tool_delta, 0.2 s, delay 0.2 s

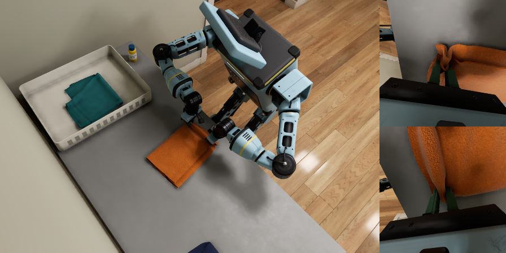R 86 1346 867, 0 100 -1, -68 -1 -73, 16. L 189 1344 769, -24 95 21, -68 -1 -74, 12. Base. Camera 1367, 5 84 53, 100 -6 0

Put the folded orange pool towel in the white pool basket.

R498503496500500500492 L499503495499501499494 B500500500
